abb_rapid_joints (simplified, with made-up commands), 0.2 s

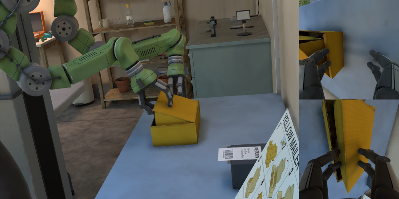R joints -40 -42 66 79 12 -95 65, 426 -4 106, 48 3 -88, 87 5 48, 42, tips 18 -29 146, 18 30 146, -18 30 146, -18 -28 146. L joints 16 -16 46 69 75 -131 -51, 448 187 58, 3 -47 -88, -4 88 -47, 100, tips 18 58 147, 18 -58 147, -18 -57 147, -18 58 147. Torso joints 751. Base. Camera 745 -1393 594, -24 92 -30, 97 21 -13
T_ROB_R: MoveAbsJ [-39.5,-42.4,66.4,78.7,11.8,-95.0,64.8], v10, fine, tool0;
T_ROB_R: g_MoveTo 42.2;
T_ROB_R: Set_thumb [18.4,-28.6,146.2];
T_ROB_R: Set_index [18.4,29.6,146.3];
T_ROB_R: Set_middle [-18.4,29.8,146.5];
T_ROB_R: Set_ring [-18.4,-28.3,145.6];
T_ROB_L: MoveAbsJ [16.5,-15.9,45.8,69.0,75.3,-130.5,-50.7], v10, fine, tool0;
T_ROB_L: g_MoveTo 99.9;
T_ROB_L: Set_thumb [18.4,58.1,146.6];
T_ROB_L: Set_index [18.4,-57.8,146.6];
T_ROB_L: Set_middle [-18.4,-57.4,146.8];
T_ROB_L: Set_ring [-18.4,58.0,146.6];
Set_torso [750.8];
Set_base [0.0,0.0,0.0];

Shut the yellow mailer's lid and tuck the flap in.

T_ROB_R: MoveAbsJ [-37.8,-41.2,69.5,74.7,20.0,-102.7,66.0], v80, fine, tool0;
T_ROB_R: g_MoveTo 35.4;
T_ROB_R: Set_thumb [18.4,-27.1,145.2];
T_ROB_R: Set_index [18.4,25.5,145.2];
T_ROB_R: Set_middle [-18.4,25.2,145.4];
T_ROB_R: Set_ring [-18.4,-27.8,146.1];
T_ROB_L: MoveAbsJ [15.0,-16.0,44.7,69.8,71.6,-129.0,-50.9], v40, fine, tool0;
T_ROB_L: g_MoveTo 84.8;
T_ROB_L: Set_index [18.4,-33.1,148.3];
T_ROB_L: Set_middle [-18.4,-46.8,148.6];
T_ROB_L: Set_ring [-18.4,58.5,146.4];
Set_torso [750.0];
Set_base [0.2,0.0,0.0];
